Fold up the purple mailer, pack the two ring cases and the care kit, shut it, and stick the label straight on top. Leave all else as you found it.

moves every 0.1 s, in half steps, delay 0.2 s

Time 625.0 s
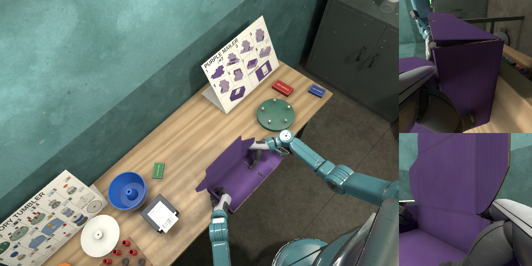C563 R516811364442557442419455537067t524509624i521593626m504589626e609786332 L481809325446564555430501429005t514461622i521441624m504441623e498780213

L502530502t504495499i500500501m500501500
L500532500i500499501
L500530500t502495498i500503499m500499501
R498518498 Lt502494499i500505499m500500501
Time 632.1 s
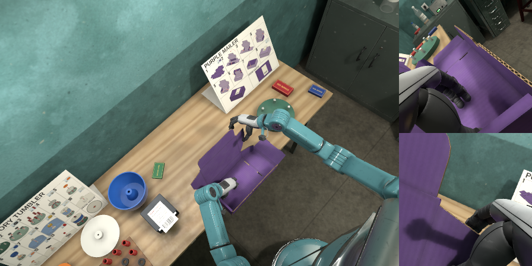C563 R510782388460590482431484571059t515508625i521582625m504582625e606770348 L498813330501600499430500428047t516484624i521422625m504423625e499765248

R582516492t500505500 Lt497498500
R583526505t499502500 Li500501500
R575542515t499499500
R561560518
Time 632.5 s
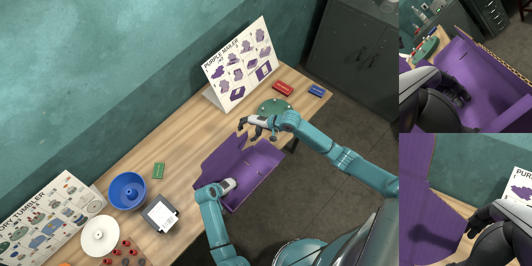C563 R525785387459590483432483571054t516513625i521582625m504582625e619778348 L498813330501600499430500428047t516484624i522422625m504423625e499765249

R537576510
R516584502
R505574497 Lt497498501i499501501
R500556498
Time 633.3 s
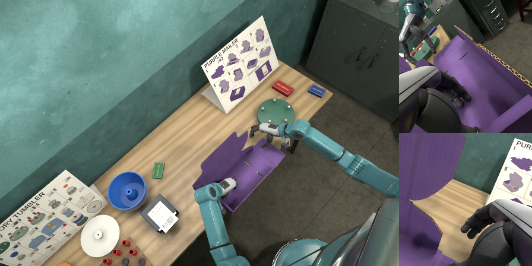C563 R535806388460590482432483571055t515512625i521582625m504582625e630786342 L498813330501600499430500428046t516483625i521423626m504422625e499765249

Li500501500
hold
R497500503
hold
R497502503 Li501500500
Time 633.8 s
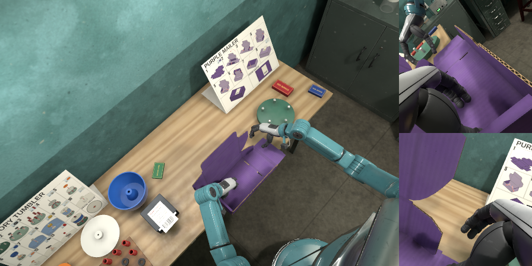C563 R534806388460590482432483571055t515512625i521582625m504582625e630786342 L498813330501600499430500428046t515484624i521423625m504422625e499765248

Lm500494502
Lt496498500
hold
R492504492
R483506476
R476508460500498500500
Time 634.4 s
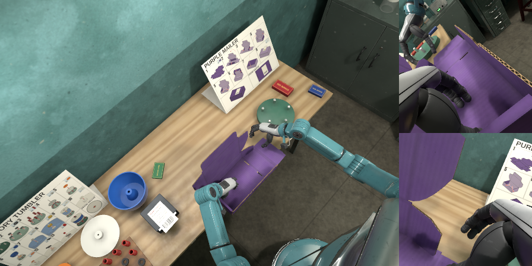C563 R534806387460590482432483571055t515512625i521582625m504582625e629786342 L498813330501600499431500428046t515484624i521423625m504422625e499765248

R470508450500498502500
R484506445
R507504444498498500500
R521504443 Lm500495503
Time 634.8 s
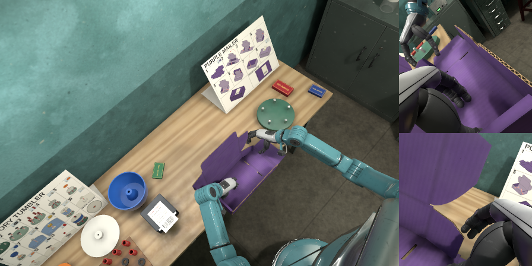C563 R530806377459589482431482571055t515512625i521582625m504582625e628789337 L498813330501600499431500428046t515484624i521423625m504422625e499765248

R522504441
R508504438
R492504437 Li500499500
R475504441500500500500i500497500 Lm500494502
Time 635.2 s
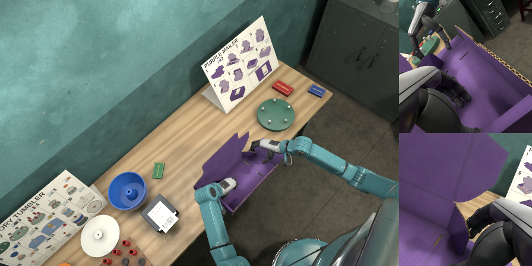C563 R533806363459589482431483570056t515512625i521584625m504582625e633794331 L498813330501600499431500428046t515484625i522423625m504423625e499765248

R460504450502500502500
R451506464505498505500i501498500
R448506478510498510500i501499500e476504486
R451506491510500509500e483496504 Lt495497499
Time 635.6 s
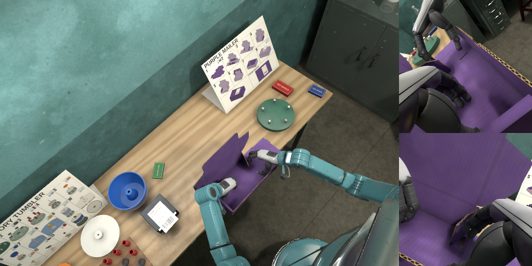C563 R525807354457589484431479569055t515512625i521581625m504582625e629796325 L498813330501600499431500428047t515484625i522422625m504422625e499765248

R457504500505500505500e478490514
R472502506i500501500
Li499501500
R516502504498500498500i500501500 Lt497498500
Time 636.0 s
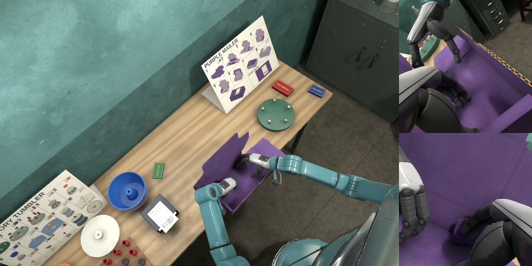C563 R518807353454588487432474569055t515512625i521581625m504582625e624795326 L498813330501600500430501428046t513483624i522422625m504422625e499766248

R546502506495500495500m500501500 Lt498499500
R561500518494500492500
R561498537490500491500
R559498546492500492500 Lt499499500
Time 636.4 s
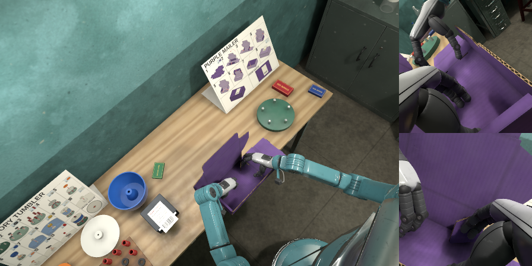C563 R528807355457589484431479570055t515512625i521581625m504582625e631795328 L498813330501600500430501428045t513483624i521423625m504422625e499766248

R561500549
R557502540
R547502529 Lt500500501
R529504517
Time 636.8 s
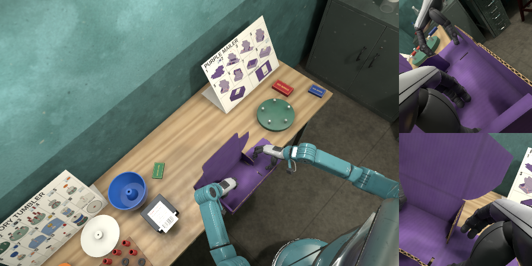C563 R539806363459589482431482570055t515512625i521582625m504582625e641793333 L498813330501600500430501428045t514483624i521423625m504423625e499766248

R513504507
hold
R498502502 Lt501501500
Li501500500m499495502
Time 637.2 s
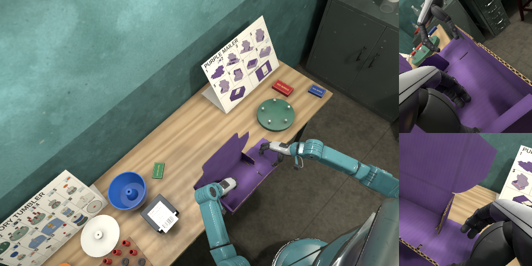C563 R543806365459589482431482570055t515512625i521582625m504582625e645792334 L498813330501600499430500428045t514483624i521423625m504423625e499765249

R500502502500498500500t500499500i500501500
R509504504505488497500
R523506507510476494500t500498500i500502500m500501500
R539508511516460491500 Lt502501500i500499500
R548510513521450490500t500498500i500502500m500502500 Lm499494503
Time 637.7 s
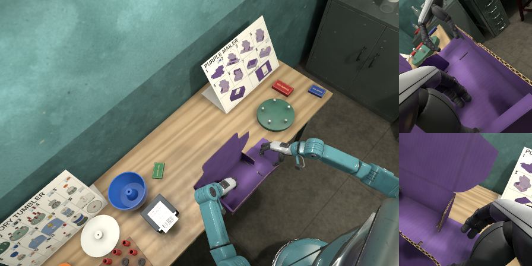C563 R546807365462591482425481563057t515511625i521583625m504583625e648790336 L498813330501600499430500428045t514483624i521423625m504423625e499765249

R555510512523444489500 Lt502501501
R559510503523442489500t500498500i500502500m500503500
R565508484524444493500m500502500
R570506465523448497500t500497500i500502500m500502500 L499528494t503501500
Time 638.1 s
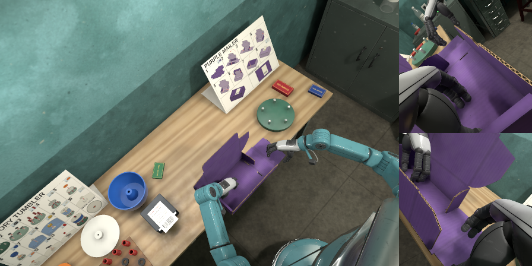C563 R558809367476596486406480527061t515509625i521585625m504585625e659780346 L498813330501600500430500429046t514483624i521423625m504423625e499765249

R569504450522454501500
R558504445520460503500t500497500i500503500m500503500
R520504447512472501500 Lm499493502
R483502457506484499500t501497500i500504500m500504500
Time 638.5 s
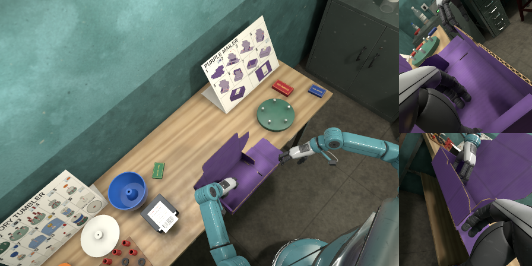C563 R572809358479598495403479491066t515506625i522587625m504587625e674771346 L498813330501600500430501429046t514484624i521422625m504423625e499766248

R455502471m500502500 Lt504501501
R449504488t500496500i500503500m500503500 Lm499493502
R449504517
R450502540
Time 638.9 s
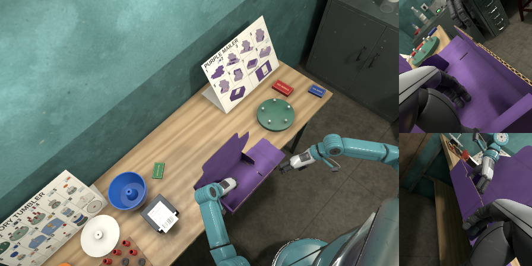C563 R565810351480598496404479483074t515503625i522591625m504591625e668775346 L498813330501600499430500429046t514483624i521422625m504423625e499765249

R443502542500502500500 Lm499493502
R438502531m499502500 Lt505502500i500501500
R432502511
R431502495
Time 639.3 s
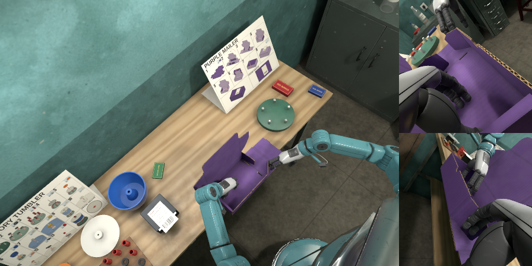C563 R553810359480598496403479484075t515501625i522592625m504591625e655778348 L498813330501600499430500429046t514483624i521422625m504423625e499765249

R438502476 Li499501500m499492502
R448502459m500501500 Lt505502501
R465500449i500502500
R477500448m500499500
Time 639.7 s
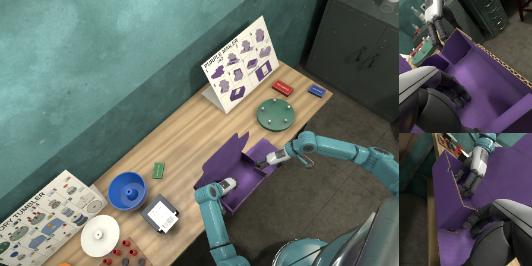C563 R542810354480598496403480484076t515501625i521591625m504593625e643781348 L498813330501600499430500429046t515484624i521423625m504423625e499765249

R492502455i500502500
R499502467
R501502486
R500504508
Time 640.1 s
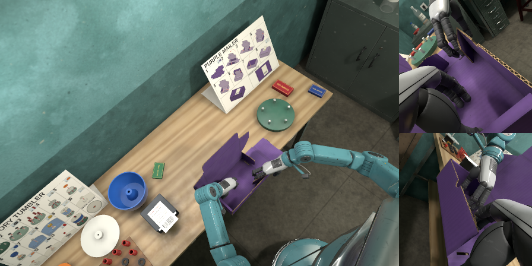C563 R540810344480598497403479484077t515501625i521593626m504592625e641784345 L498813330501600499430500429046t515483625i521423625m504422625e499765249

R503502542 Li500500501
R512502564
R530502568i500499500 Lt505503500
R548500560496504501500 Lm499494502
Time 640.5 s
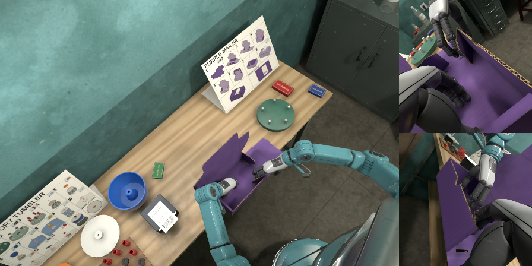C563 R541810351480598497403479484077t515501625i521593625m504592625e642782347 L498813330501600499430500429046t515483625i521423626m504422625e499765249

R565494550487520505500
R571490541473536512500t500502500i500498500m500498500
R572492537463544518500t500503500i500497500e592500468 Lm500494502
R570498536460546522500t501512500i500492500m501495500e587502458 Lt502502500i501500499
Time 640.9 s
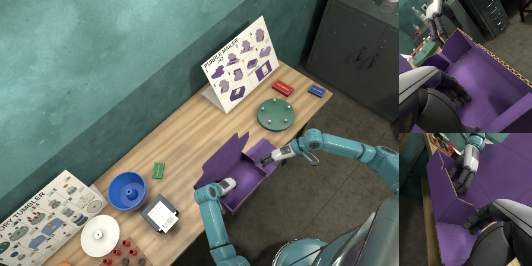C563 R555808362472595488404472504075t515502625i521592625m504591625e656779347 L498813330502600500430501429047t517484624i521423626m504422625e499765249

R568504536458546523500t500503500i500497500m500497500e581502451 Li501499499m500495502
R565508538458546523500t500504500i500496500m500497500 L499530494
R564508535460544524500t500514499i500489500m500493500 Lt501501501
R558508532464540523500t500501500i500498500m500499500
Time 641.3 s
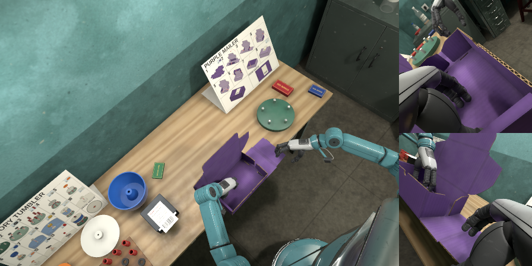C563 R567808368453584475415464539064t515508625i521587625m504588625e673780337 L498813330501600500430501428048t517485624i522423625m504422625e499765249

R545508527471532518500t500507500i500495500m500496500 Lt499497500i499502500m500500501
R530508519479522512500t500493500i500505500m500501500 Lt499492499i499504500m500502500
R514504511488512506500 Lt499489499i499506500m500504500
Lm500504500
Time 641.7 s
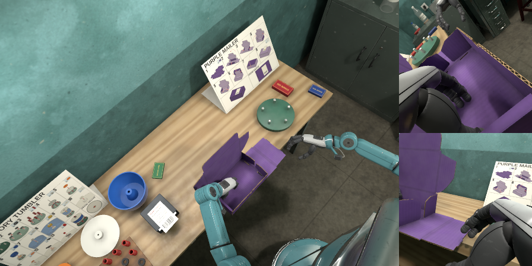C563 R577808373436571471433465565053t515514625i521581626m504584625e681781328 L498814330501600499430500428047t517485624i521424625m504422625e499765249

R498502502 L499528494t499490499
Lt499493499i500503500m500503500
Lt499495500i500501500m500501500
Lt499497500
Lt499498500i501500500
R496502499 Lt499499500i500499500
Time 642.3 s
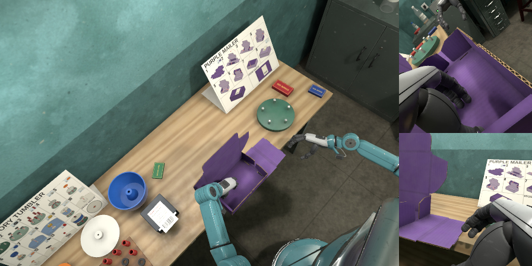C563 R578808373434570471434466567061t515509625i521585626m504585625e681781327 L498814330501600499430500428043t516482624i521425625m504423625e499765249

hold
Lt499500500m500500501
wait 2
R500522502498498502500
R499544504493498505500t500501500
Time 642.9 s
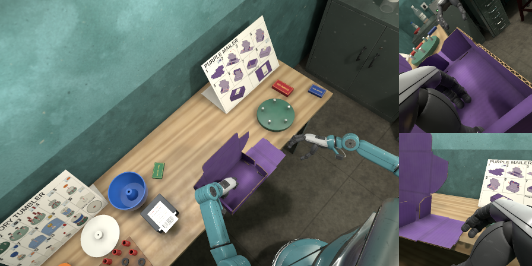C563 R577809373434570471434466567061t515509625i521585626m504585625e681781327 L498814330501600499430500428043t516482624i521425625m504423625e500765249

R499568506490496508500t500505500i500498500m500499500 Li501498501
R497582503490494510500t500501500
R489578493491494510500t500504500i500497500m500498500 Lt499500500
R478560481492496506500t500499500i500499500m500499500
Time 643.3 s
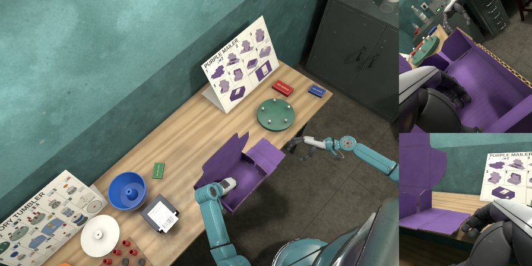C563 R577820373432564465434466567057t515512625i521584626m504584625e673789323 L498814330501600499430500428043t516482624i521425625m504424625e499765249

R464532469495498503500 Li500498500
R458504462i500501500
R467470472502502498500
R482446488503502495500
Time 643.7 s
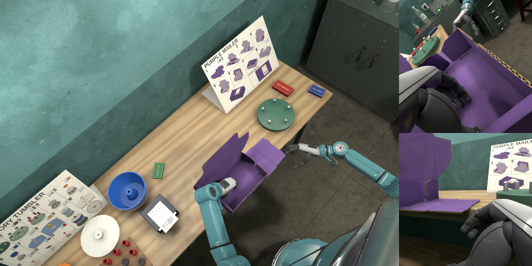C563 R570827366430561462434466567057t515511625i521583626m504583625e667793319 L498814330501600499430500428043t516482624i521425625m504423625e499765249

R488432497504502493500
R484428498504504491500
R474426498507504487500 L497530493
R463424500510504484500
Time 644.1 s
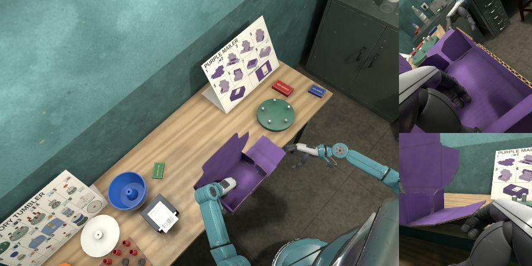C563 R568815365433565465434467567057t515511625i521583626m504583625e674787324 L498814330501600499430500428043t516483624i521425625m504424625e499765249

R451430499513494478500
R443436499520480476500
R435444497527468473500i501500500m500499500
R430450492529458474500
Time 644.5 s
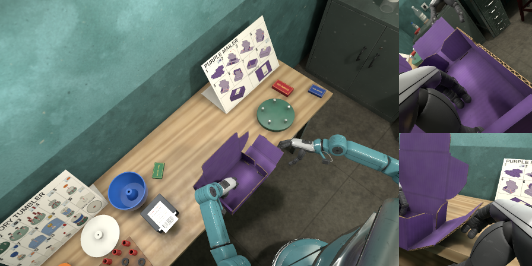C563 R558799365447579470423471557057t515511625i521583626m504583625e669782337 L498814330501600499430500428043t516483624i521425625m504424625e500765249

R432464491531452480500
R437478488533448489500
R443494487533444497500
R448504486534442504500
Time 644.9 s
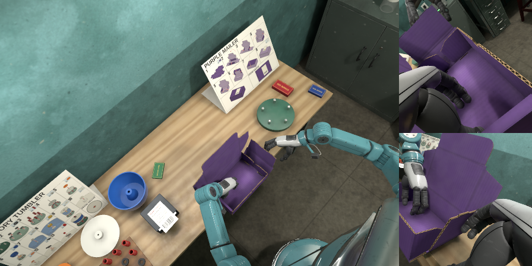C563 R545792362468591476406472520056t515511625i521582626m504582625e651776351 L498814330501600499430500428043t516483624i521425625m504424625e500765249

R450510485531442509500
R451516483526444512500i500501499
R449526480516444520500
R446538475507444524500
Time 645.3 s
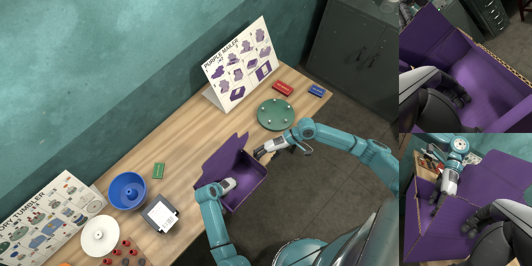C563 R537794360470594482408467480055t515511625i521580625m504582625e638774354 L498814330501600499430500428043t516483624i521425625m504424625e500765249

R450546476510448521500i500506501
R459550482520458513500t500502500i500503501m500499500
R473546494532474503500t500504499i500496500
R481538504541490499500t500507499i500493500m500498500
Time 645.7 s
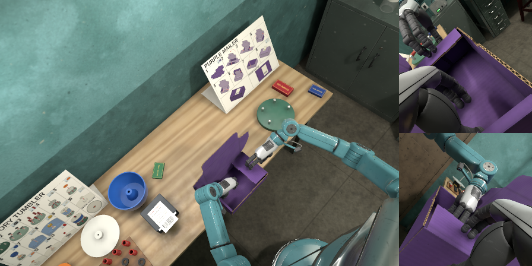C563 R526802355464591480429460443056t515512625i521583625m504582625e623775351 L498814330501600499430500428043t516483624i521425625m504424625e500765249

R488528509541500501500i500494500
R491518512538504505500t500505500i500494500m500497500
R491514514535506508500t500504500i500494500m500497500
R491510514533508510500i500494500m500497500
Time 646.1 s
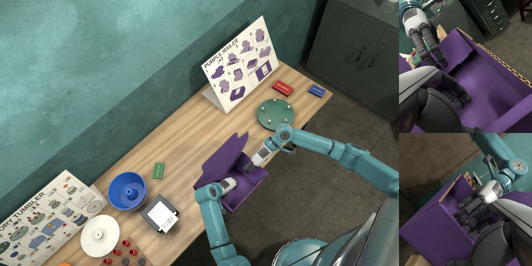C563 R524807357463593503430475433046t515518624i521579625m504580625e623775351 L498814330501600499430500428043t516483624i521425625m504424625e500765249

R493510513533506510500t500503500i500494500m500497500
R493510513532504511500t500503500i499494500m500497500
R493510513530502513500t500503500i499494499m500497500
R493510513530502513500t500503500i500494499m500497500
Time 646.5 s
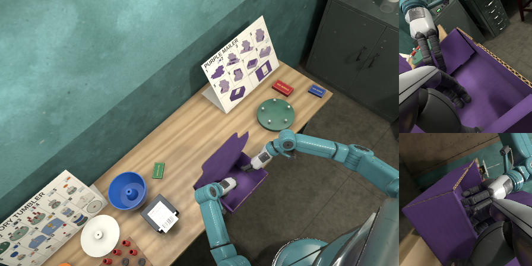C563 R522808360456585529429486431038t515522624i521574625m504575625e627777350 L498814330501600499430500428043t516483624i521425625m504424625e500765249

R495510513530502513500t500503500i500494499m500497500
R495508513528502513500t500504500i500494500m500497500
R495508511524502512500t500505499i500493499m500497499
R495508511521502509500t500506499i500492499m500496500
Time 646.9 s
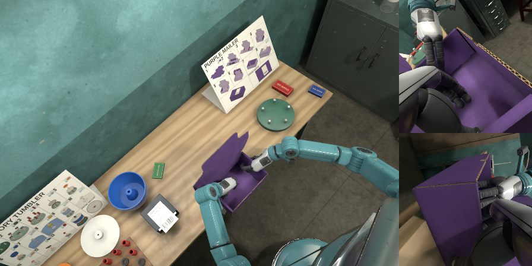C563 R521809363449573546429494430031t516526624i521571625m504572625e631780348 L498814330501600499430500428043t516483624i521425625m504424625e500765249

R495506511517500506500t500507499i500492499m500496500
R497506512514500503500t500506499i499491499m500497500
R497506512508500500500t500506498i499489498m500496499
R498504510t500507498i499488497m500496499
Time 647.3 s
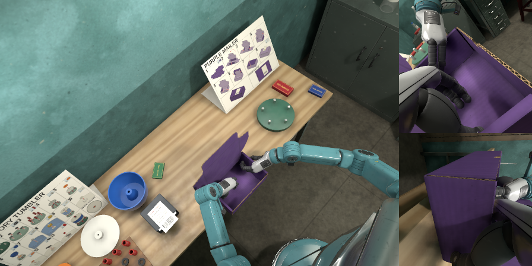C563 R521809364446565554429499430021t516532623i521569625m504567625e632782347 L498814330501600499430500428043t516482624i521425625m504423625e500765249

R498502510i499487497
R498498508t500508498i500487497m500497499
R498496510t500509498i500486497
R498496510t500511497i499485496m500496499
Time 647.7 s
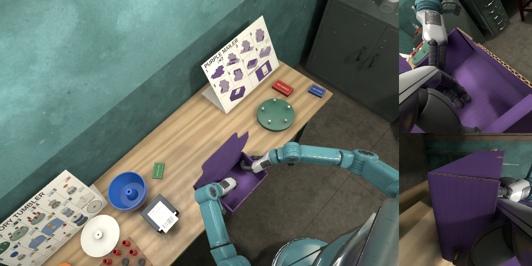C563 R521809364446565554429500429018t516533623i521568625m504565624e632782347 L498814330501600499430500428043t516482624i521425625m504423625e500765249

R498494508t500511496i499484495
R498492508t500512496i499483495m500496499
R498492508t500513495i499482495
R498490508t499514495m500496499
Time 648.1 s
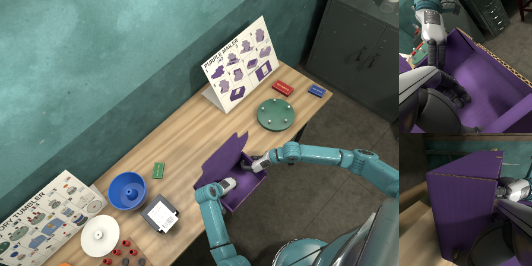C563 R521808364446565554429500429017t517534623i522568625m504564624e632781347 L498814330501600499430500428043t516482624i521425625m504423625e500765249

Rt499516494i498480494m500494498
Rt499517494i498479494
Rt499518493i498479493m501493498
Rt499519492i499479493
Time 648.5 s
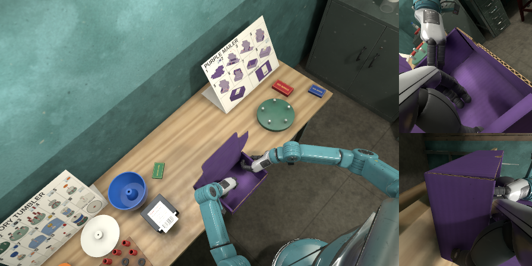C563 R521808365447565554429500429016t517534623i521567626m504563624e632781347 L498814331501600500430500428043t516482624i521424625m504423625e500765249

Rt499521492i499478493m500493498
Rt499522491
hold
R498496502t499523491i499481493m501493498
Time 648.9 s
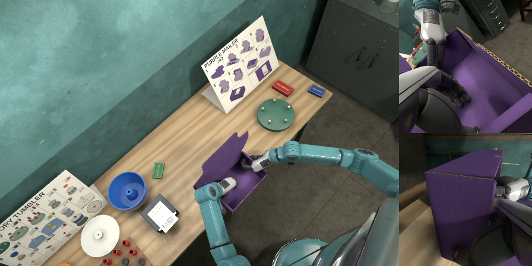C563 R521808365447565554429500430009t517537622i521561625m504560624e632781348 L498814331501600500430500428043t516482624i521424625m504423625e500765249

R496504499t498515494i499489496m501496499
R496512499t498512496i499491497m500497500
R498520500t497509497i499493498m500499500
R498526500t498507498i500495498
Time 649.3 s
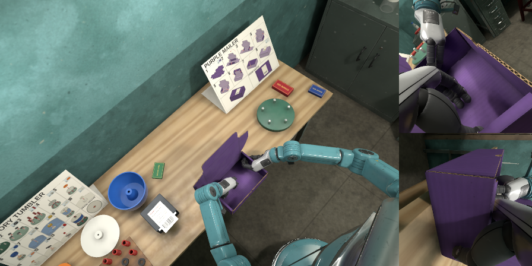C563 R521808365446564555429500430005t516538622i521557624m504558624e632781347 L498814331501600500430500428043t516482624i521424625m504424625e500765249

R498532500t499506498i500496499m500499500 L500530492
R496534501t501505499
R498534500t502505498i500498499m499500500
R498536502t503505499i500496499
